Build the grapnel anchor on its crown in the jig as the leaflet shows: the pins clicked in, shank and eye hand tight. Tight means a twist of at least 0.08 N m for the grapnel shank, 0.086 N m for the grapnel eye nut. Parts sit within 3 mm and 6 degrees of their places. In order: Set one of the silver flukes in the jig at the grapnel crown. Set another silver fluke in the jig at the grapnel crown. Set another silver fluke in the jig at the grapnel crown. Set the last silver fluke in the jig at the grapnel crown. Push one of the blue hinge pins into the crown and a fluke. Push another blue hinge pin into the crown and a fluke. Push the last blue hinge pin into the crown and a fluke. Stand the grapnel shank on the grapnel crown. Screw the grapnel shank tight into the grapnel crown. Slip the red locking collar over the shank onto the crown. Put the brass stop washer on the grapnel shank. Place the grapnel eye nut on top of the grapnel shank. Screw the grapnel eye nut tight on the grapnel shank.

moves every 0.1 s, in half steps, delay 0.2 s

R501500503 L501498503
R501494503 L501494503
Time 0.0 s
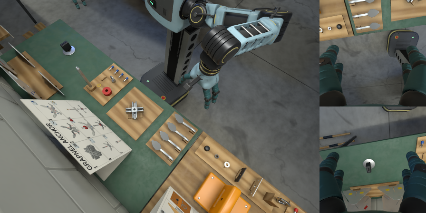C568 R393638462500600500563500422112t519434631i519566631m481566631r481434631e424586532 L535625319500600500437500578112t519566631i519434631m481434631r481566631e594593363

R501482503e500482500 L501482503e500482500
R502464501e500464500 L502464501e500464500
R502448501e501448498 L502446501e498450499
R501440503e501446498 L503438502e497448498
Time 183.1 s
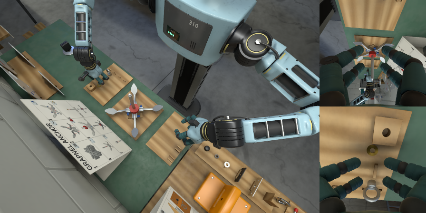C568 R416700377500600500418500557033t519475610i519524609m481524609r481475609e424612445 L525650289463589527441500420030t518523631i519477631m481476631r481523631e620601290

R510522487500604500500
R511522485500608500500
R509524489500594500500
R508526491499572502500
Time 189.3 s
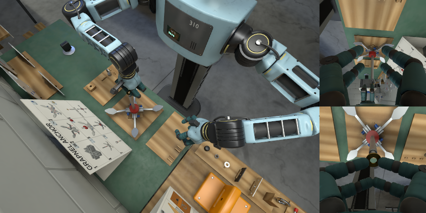C568 R472654334500600501420499560012t519487609i519515609m481506607r481494607e424610393 L525650289463589528441500420030t518523631i519477631m481476631r481523631e620601290

hold
hold
hold
hold
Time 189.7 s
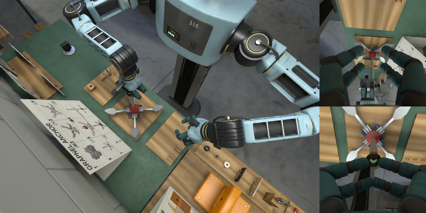C568 R472656334500600500419500559012t519487609i519515609m481506607r481494607e424611393 L525650289463589528441500420030t518523631i519477631m481476631r481523631e620601290

hold
R498500503
hold
hold
hold
R499500502
R499502502
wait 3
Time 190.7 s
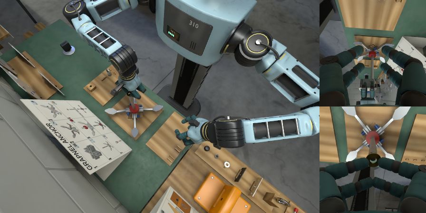C568 R472657334500600500419500559012t519487609i519515609m481506607r481494607e424611393 L525650289463589528441500420030t518523631i519477631m481476631r481523631e620601290

hold
R499500502
hold
hold
hold
R501498503t500504498i500492494
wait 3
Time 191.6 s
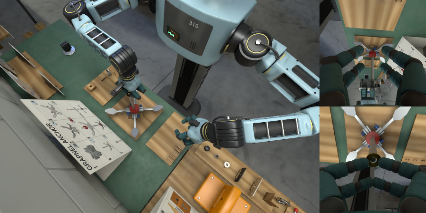C568 R472657334500600500419500559012t519487609i519515609m481506607r481494607e424611393 L525650289463589528441500420030t518523631i519477631m481476631r481523631e620601290

R502500504
hold
hold
R501498503
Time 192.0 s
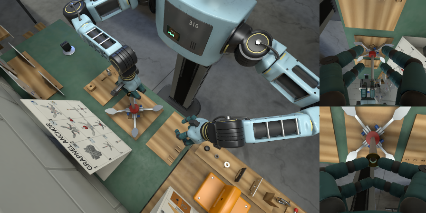C568 R472657334500600500419500559012t519487610i519515609m481506607r481494607e424611393 L525650289463589528441500420030t518523631i519477631m481476631r481523631e620601290

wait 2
R499500502
R498500503
R498502503
hold
R499502502
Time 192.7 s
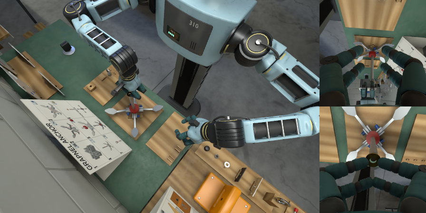C568 R472657334500600500419500559012t519487610i519515609m481506607r481494607e424611393 L525650289463589528441500420030t518523631i519477631m481476631r481523631e620601290

R501504503
R501506503
R501506503
R500506504
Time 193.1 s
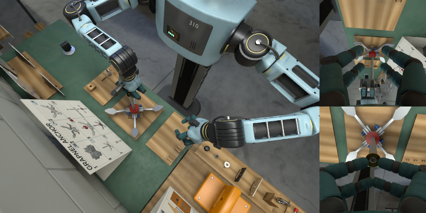C568 R472657334500600500419500559012t519487610i519515609m481506607r481494607e424612393 L525650289463589528441500420030t518523631i519477631m481476631r481523631e620601290

R500506504t500505497i500493496
R501506503
R499506502
R499504502
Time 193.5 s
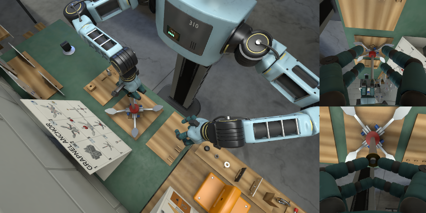C568 R472659334500600500419500559012t519487610i519515609m481506607r481494607e424612394 L525650289463589528441500420030t518523631i519477631m481476631r481523631e620601290

hold
hold
R501500503
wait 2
Rt500503500i500495499m500498501r500502501
Rt500492512i500506512m500510514r500490514
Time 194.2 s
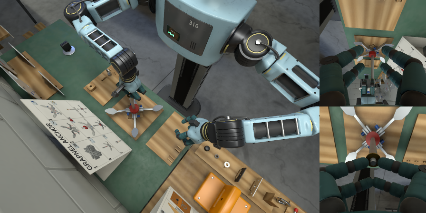C568 R472660334500600500419500559012t519487610i519515609m481506607r481494607e424612394 L525650289463589528441500420030t518523631i519477631m481476631r481523631e620601290

Rt500473522i500527523m500534525r500466525
Rt500452520i500543521m500552521r500448521
Rt500456510i500542513m500550511r500451511
Rm500531501r500469501
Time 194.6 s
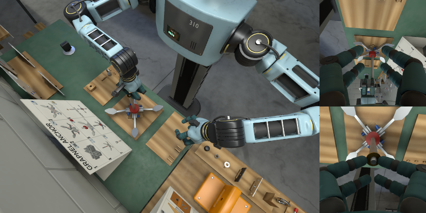C568 R472659334500600500419500559025t519478622i519520619m481515620r481485620e424612394 L525650289463589527441500420030t518523631i519477631m481476631r481523631e620601290

Rm500514498
Rt500497499i500509498m500507498r500492498
Rr500495499
R500486504t500511499i500490499m500489499r500511499
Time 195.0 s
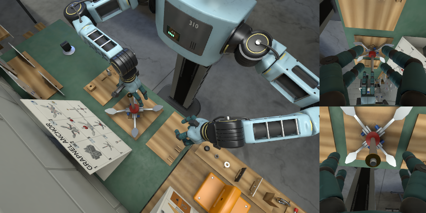C568 R472660334500600500419500559109t519435632i519560632m481561632r481439632e424613394 L525650289463589528441500420030t518523631i519477631m481476631r481523631e620601290

R498460503t500512500i500488500m500488500r500512500
R493444512500492500500t500511500i500489500m500488500r500511500
R479446527500480500500t500511500i500490500m500489500r500511500
R463462550500462500500t500511500i500489500m500488500r500511500
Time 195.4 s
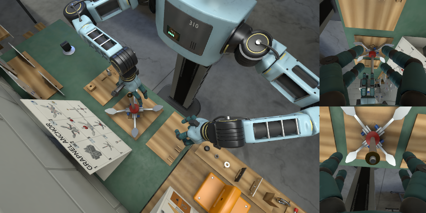C568 R472657334500600500419500559097t519443631i519557632m481556631r481443631e424611394 L525650289463589528441500420030t518523631i519477631m481476631r481523631e620601290

R446482568500448500500t500511500i500489500m500488500r500511500
R437498579500440500500t500511500i500489500m500489500r500511500
R434510584503436499500t500511500i500489500m500488500r500511500
R437518584503434499500t500511500i500489500m500488500r500511500
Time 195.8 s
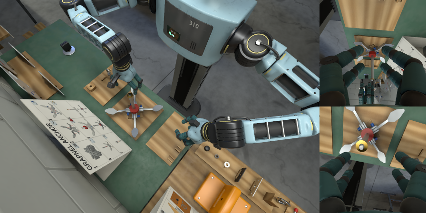C568 R466650341500600499409500542073t519456631i519545632m481544631r481455631e421608402 L525650289463589528441500420030t518523631i519477631m481476631r481523631e620601290

R439526580502434501500t500512500i500489500m500488500r500512500
R440534578502434501500t500507500i500488500m500495500r500512500
R442542575502434501500t500506500i500494500m500494500r500506500
R442548575502434501500t500501499i500498499m500499499
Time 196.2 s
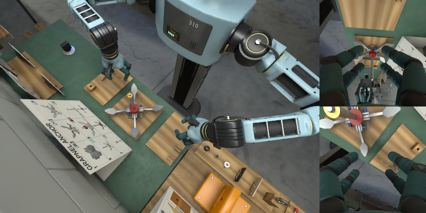C568 R455652355500600500400500503047t519469632i519533632m481530631r481467631e418607422 L525650289463589528441500420030t518523631i519477631m481476631r481523631e620601290

R443552573502434501500t500506498i500494498m500492498r500506498
R444554572500434500500t500501500i500498500m500499500r500502500
R446556573500434500500t500504500i500494499m500495499r500506499
R446556573500434500500t500506499i500490498m500491498r500510498
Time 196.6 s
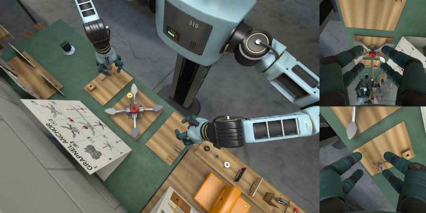C568 R444661369500600500407500463035t519475631i519526631m481526631r481474631e422606442 L525650289463589528441500420030t518523631i519477631m481476631r481523631e620601290

R446554573501434503500t500499500i500501500m500500501r500499500
R447554571501434503500i500503501m500503501
R448556569501436503500t500496501
R453560560500444500500
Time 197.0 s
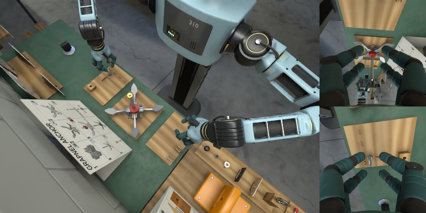C568 R434671381501600500430500429023t519480630i519519630m481519630r481482630e428602456 L525650289463589528441500420030t518523631i519477631m481476631r481523631e620601290

R463562548500456500500
R477560531500470500500
R490556517
R499544506
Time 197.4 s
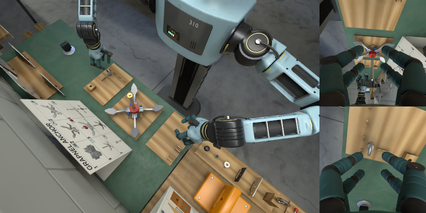C568 R425682392500600500459500409031t519476631i519523631m481524631r481476631e433599463 L525650290463589527441500420030t518523631i519477631m481476631r481523631e620601290

hold
R502508501
hold
hold
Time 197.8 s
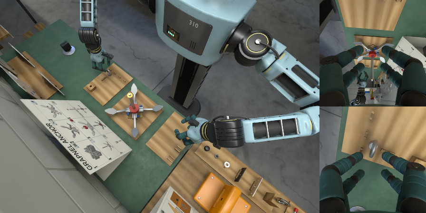C568 R424690394500600500465500406031t519476631i519523631m481524631r481476631e432601461 L525650289463589527441500420030t518523631i519477631m481476631r481523631e620601290

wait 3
R503498499
hold
R503498499
hold
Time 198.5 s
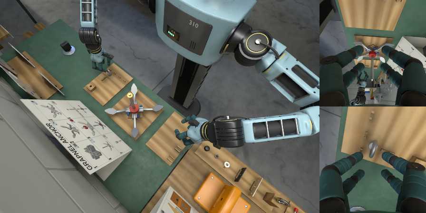C568 R424690394500600500465500406031t519476631i519523631m481524631r481476631e432601461 L525650289463589527441500420030t518523631i519477631m481476631r481523631e620601290

hold
R500518500
R500538500
R502554501
R503556499
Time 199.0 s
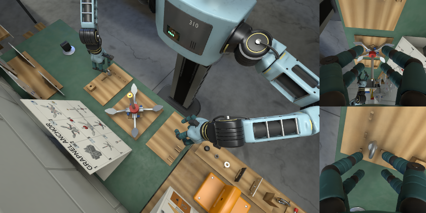C568 R424692394500600500465500406031t519476631i519523631m481524631r481476631e432601461 L525650289463589527441500420030t518523631i519477631m481476631r481523631e620601290

R502552501
R502546501
R502530501
R502514501
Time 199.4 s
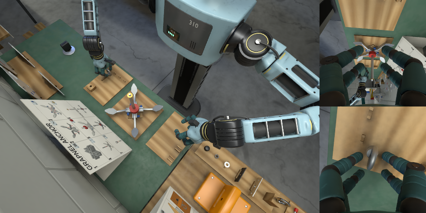C568 R424702393500600500465500406031t519476631i519523631m481524631r481476631e430605458 L525650289463589527441500420030t518523631i519477631m481476631r481523631e620601290

hold
hold
hold
Rt500512500i500489500m500488500r500511500
hold
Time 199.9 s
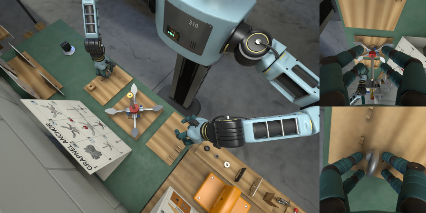C568 R424705393500600500465500406031t519476631i519523631m481524631r481476631e429607456 L525650289463589527441500420030t518523631i519477631m481476631r481523631e620601290

Rt500502499i500496499m500497499r500503499
Rt500506497i500487495m500490496r500510496
Rt500514493i500475488m500481490r500520490
Rt500520491i500470484m500474486r500526486
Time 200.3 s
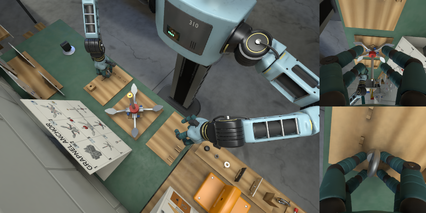C568 R424705393500600500465500406021t519482631i519519632m481516631r481484631e429607456 L525650289463589527441500420030t518523631i519477631m481476631r481523631e620601290

Rm500481489r500519489
Rt500521491i500470484m500483490r500517490
Rr500517491
hold
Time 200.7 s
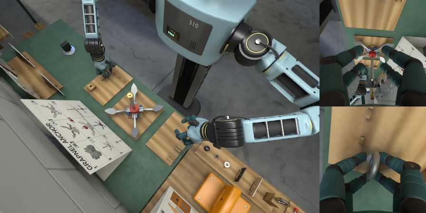C568 R424705393500600500465500406016t519483630i519516630m481505626r481495626e429607456 L525650289463589527441500420030t518523631i519477631m481476631r481523631e620601290

hold
R502482501
R502462501
R506434494500504500500
R516414484500514500500
R536400458500532500500
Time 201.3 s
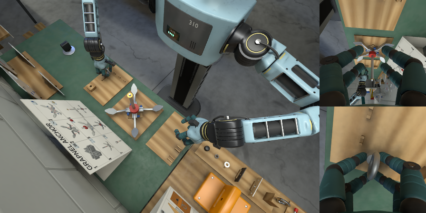C568 R424702393500600500465500406016t519484630i519516631m481505626r481495626e429605457 L525650289463589527441500420030t518523631i519477631m481476631r481523631e620601290

R553396434500552500500
R567396417500564500500
R571396410501572498500e462520431
R575398407501574498500e456518414
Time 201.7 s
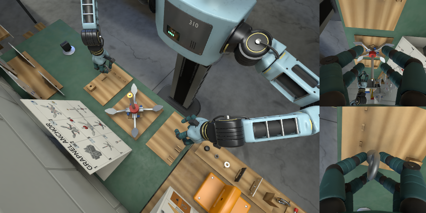C568 R429686387499600500449500414016t519484630i519516631m481505626r481495626e430603458 L525650290463589527441500420030t518523631i519477631m481476631r481523631e620601290

R575398407500574500500
R577398408500572500500
R575398407500574500500
R576402406501574498500
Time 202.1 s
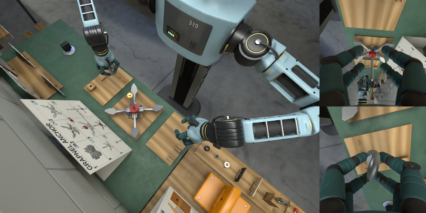C568 R441667371500600500417500444016t519484630i519516631m481505626r481495626e423606444 L525650289463589527441500420030t518523631i519477631m481476631r481523631e620602290

R580410403500574500500
R585432399498572499500
R586458397498570499500
R575484412498558499500
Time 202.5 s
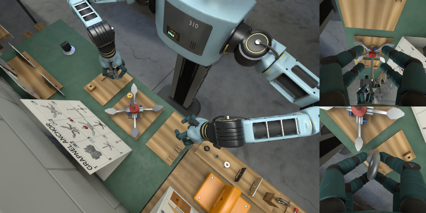C568 R455650354500600501401500486016t519484630i519516631m481505626r481495626e418606419 L525650289463589527441500420030t518523631i519477631m481476631r481523631e620602290

R558504432498544499500e529498408
R537522461498526499500e517500452
R516530484t500519492i500469483r500517490e509508480
R504524498
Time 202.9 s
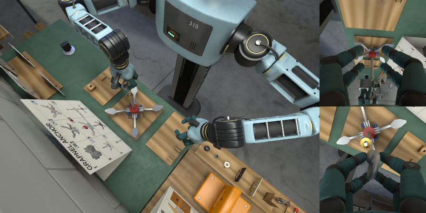C568 R468645337500600501403500523016t519484630i519516631m481505626r481495626e422606396 L525650289463589528441500420030t518523631i519477631m481476631r481523631e620602290

hold
hold
hold
hold
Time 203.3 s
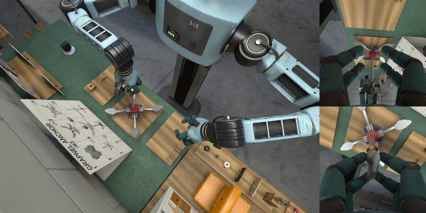C568 R470650335500600501404500528016t519484630i519516630m481505626r481495626e423607394 L525650289463589527441500420030t518523631i519477631m481476631r481523631e620601290

hold
hold
R500500504
hold
R500500504
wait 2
